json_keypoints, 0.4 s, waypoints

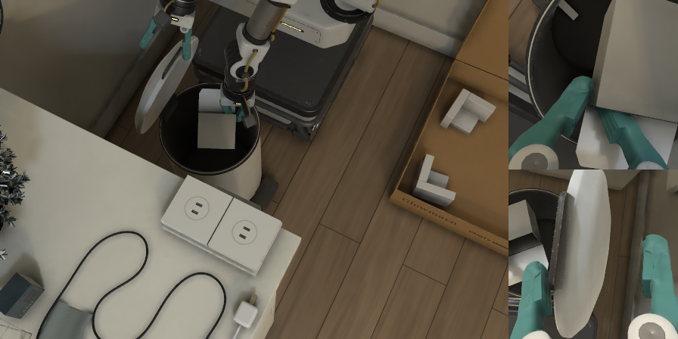R 393 -85 608, 56 -10 -82, 33 -88 33, 72. L 383 55 413, 20 -4 -98, 47 -88 13, 1. Camera 849 380 1546, -30 -18 -93, -46 89 -2
{"right": {"points": [325.1, -73.8, 706.1, 377.6, -44.7, 592.5, 407.9, -126.0, 622.9]}, "left": {"points": [359.0, 59.5, 530.9, 388.2, 45.6, 414.9, 378.2, 64.4, 412.1]}}

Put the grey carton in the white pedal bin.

{"right": {"points": [325.5, -73.9, 705.8, 378.0, -44.9, 592.2, 408.3, -126.2, 622.6]}, "left": {"points": [383.4, 3.9, 390.0, 396.3, 16.4, 271.0, 388.4, 34.5, 273.7]}}
